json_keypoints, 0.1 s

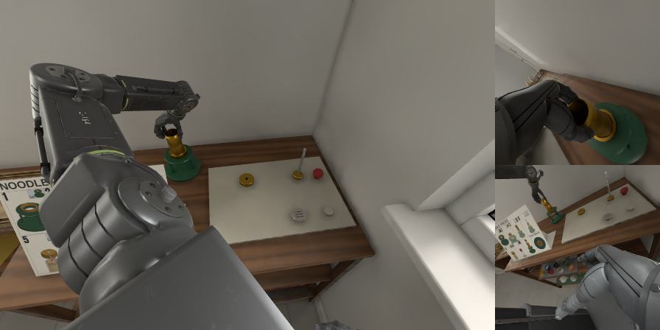R 204 -28 1015, -79 44 -42, 60 70 -39, 81, tips 13 -10 103, 18 89 104, 3 89 105, -11 90 102, -24 88 86. L 275 710 1008, -1 0 -100, 53 -85 0, 48, tips 13 -7 105, 18 -69 105, 3 -68 106, -11 -65 102, -23 -64 92. Base. Head 50 47. Camera 102 64 1501, 43 52 -73, 77 -64 0
{"right": {"points": [298.9, -81.1, 1065.8, 174.0, -62.9, 1034.2, 234.5, 7.4, 995.5], "thumb": [12.6, -10.3, 103.3], "index": [17.7, 89.0, 104.3], "middle": [3.3, 89.5, 105.3], "ring": [-10.5, 89.9, 102.2], "little": [-23.6, 87.9, 85.8]}, "left": {"points": [276.6, 709.8, 1127.5, 293.5, 680.7, 1007.4, 257.5, 738.7, 1007.7], "thumb": [13.1, -7.4, 104.6], "index": [17.5, -68.9, 105.4], "middle": [3.5, -67.5, 105.9], "ring": [-10.7, -64.8, 102.4], "little": [-22.8, -63.9, 91.6]}, "base": [0.0, 0.0, 0.000], "head": [0.880, 0.823]}

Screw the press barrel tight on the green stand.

{"right": {"points": [298.8, -81.4, 1065.8, 173.9, -63.3, 1034.2, 234.4, 7.1, 995.5]}, "left": {"points": [277.9, 709.3, 1127.5, 285.0, 685.3, 1007.4, 268.2, 733.3, 1007.6], "thumb": [14.1, -30.4, 101.6], "index": [17.5, -56.9, 104.4], "middle": [3.5, -62.5, 104.9], "ring": [-10.7, -62.7, 102.3], "little": [-22.8, -65.0, 91.6]}, "head": [0.878, 0.823]}
